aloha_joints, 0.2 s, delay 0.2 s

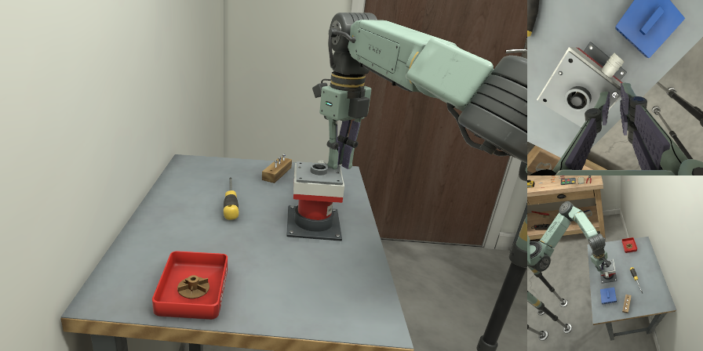R joints -43 112 73 119 62 93 -19, 583 -148 139, 0 0 -100, -87 -49 0, 15. Torso joints 583. Base. Camera 820 630 473, -10 -90 -43, -100 9 4
[-0.748, 1.958, 1.273, 2.070, 1.085, 1.631, -0.335, 0.12, 0.583, 0.000, 0.000, 0.000]

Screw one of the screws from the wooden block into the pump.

[-0.731, 1.947, 1.270, 2.073, 1.090, 1.640, -1.330, 0.12, 0.585, 0.000, 0.000, 0.000]
